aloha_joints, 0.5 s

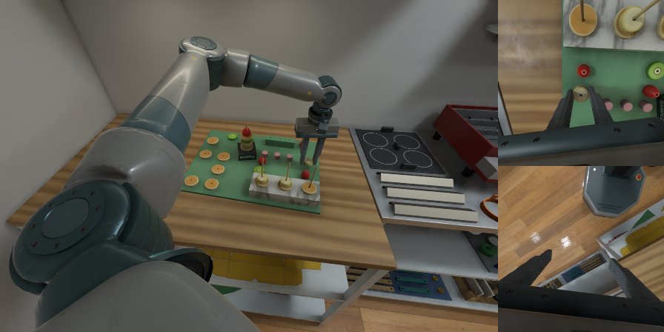R joints 84 47 -57 127 -76 115 -99, 463 -241 238, 0 0 -100, 0 100 0, 128. L joints 98 46 -111 90 -84 74 -92, 658 334 48, 0 0 -100, -72 69 -1, 34. Torso joints 669. Base. Head 47 44. Camera 113 61 578, 49 53 -70, 73 -68 0
[1.710, 0.805, -1.941, 1.567, -1.474, 1.294, -1.602, 0.26, 1.464, 0.823, -0.996, 2.208, -1.322, 2.010, -1.722, 1.00, 0.669, 0.000, 0.000, 0.000, 0.820, 0.768]

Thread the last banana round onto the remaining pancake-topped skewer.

[1.880, 0.838, -1.900, 1.833, -1.399, 1.421, -1.384, 0.24, 1.463, 0.823, -0.997, 2.209, -1.324, 2.009, -1.723, 1.00, 0.669, 0.000, 0.000, 0.000, 0.819, 0.768]
